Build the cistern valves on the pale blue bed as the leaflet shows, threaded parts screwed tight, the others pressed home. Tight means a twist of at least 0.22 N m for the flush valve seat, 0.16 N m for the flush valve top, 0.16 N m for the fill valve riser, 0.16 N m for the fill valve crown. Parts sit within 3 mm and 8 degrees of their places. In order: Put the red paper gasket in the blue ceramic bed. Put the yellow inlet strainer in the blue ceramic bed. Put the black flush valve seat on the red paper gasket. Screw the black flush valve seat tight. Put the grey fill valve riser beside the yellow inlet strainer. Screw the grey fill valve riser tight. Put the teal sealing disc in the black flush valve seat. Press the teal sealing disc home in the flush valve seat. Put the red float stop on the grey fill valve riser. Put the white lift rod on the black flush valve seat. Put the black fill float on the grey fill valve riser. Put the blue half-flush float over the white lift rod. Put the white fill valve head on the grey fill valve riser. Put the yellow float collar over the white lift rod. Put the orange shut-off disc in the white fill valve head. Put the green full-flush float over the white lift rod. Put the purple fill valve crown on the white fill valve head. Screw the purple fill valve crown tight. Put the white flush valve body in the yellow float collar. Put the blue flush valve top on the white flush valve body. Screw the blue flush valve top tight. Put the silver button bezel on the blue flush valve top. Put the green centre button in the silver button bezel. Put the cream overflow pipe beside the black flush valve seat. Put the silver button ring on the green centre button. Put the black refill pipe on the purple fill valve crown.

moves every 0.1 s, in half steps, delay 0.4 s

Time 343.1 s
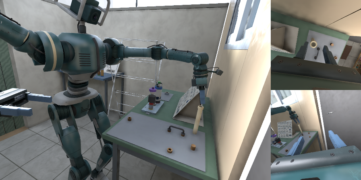C518 R436550344600504501501500400080e367475352 L594568420524597491464500407048e537513486

L504558509
L502556502
L500546500
L500526500500500500460
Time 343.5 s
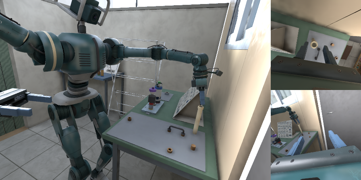C518 R436550344600504501501500400080e367475352 L594570421524597491464500407048e537514487

L500514500500500500460
L500504500500500500460
hold
hold
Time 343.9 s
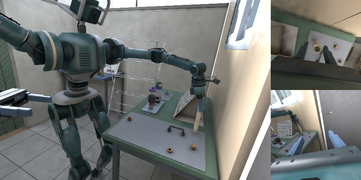C518 R436550344600504501501500400080e367475351 L595581422524597491464500407048e537519487

L500500500500500500460
L500500500500500500464
hold
hold
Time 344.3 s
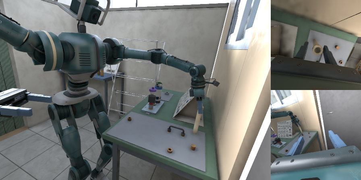C518 R436550344600504501501500400080e367475351 L595583422524597491464500407045e537520487

L500480500
L497456504500502500500
L488432518498508498500
L475424540500518500500e508456571
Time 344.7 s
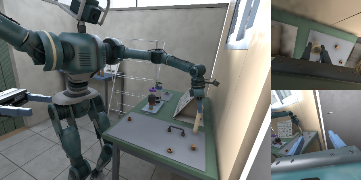C518 R436550344600504501501500400080e367475351 L595583422524597491464500407027e537520487

L462428562500526500500e506458595
L454440574500532500500e499466610
L451448580500536500500
L448454581502536500500
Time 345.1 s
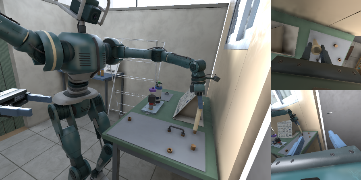C518 R436550343600504501501500400080e367475351 L594575423524597490462500407027e538516490

L448466583502536500500
L445480585500538500500
L445502587500538502500
L445518587502538502500
